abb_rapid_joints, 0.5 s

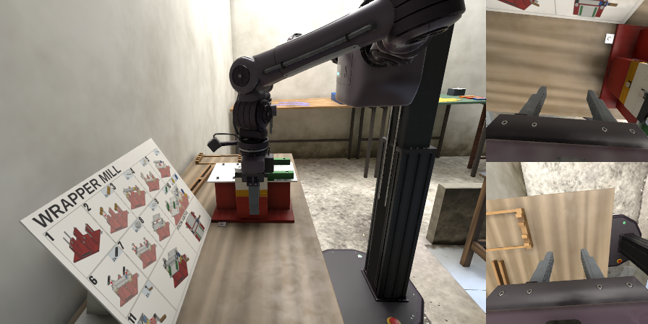R joints 110 60 -124 119 -70 0 -124, 401 -267 152, 0 0 -100, -100 0 0, 47. L joints 112 72 -129 103 -71 3 -61, 429 396 140, 0 -1 -100, -1 -100 1, 70. Torso joints 747. Base. Camera 406 954 440, 8 -94 -34, -100 -7 -4
T_ROB_R: MoveAbsJ [109.7,60.5,-124.3,118.6,-70.5,0.5,-124.4], vmax, fine, tool0;
T_ROB_R: g_MoveTo 47.1;
T_ROB_L: MoveAbsJ [112.1,71.6,-128.9,103.0,-70.7,2.9,-61.0], vmax, fine, tool0;
T_ROB_L: g_MoveTo 70.4;
Set_torso [746.7];
Set_base [0.0,0.0,0.0];

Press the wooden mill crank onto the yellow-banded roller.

T_ROB_R: MoveAbsJ [109.9,60.5,-124.2,118.7,-70.6,0.6,-124.3], vmax, fine, tool0;
T_ROB_L: MoveAbsJ [110.2,72.4,-128.0,102.3,-70.1,2.0,-62.4], vmax, fine, tool0;
Set_torso [745.8];
Set_base [0.0,0.1,0.0];
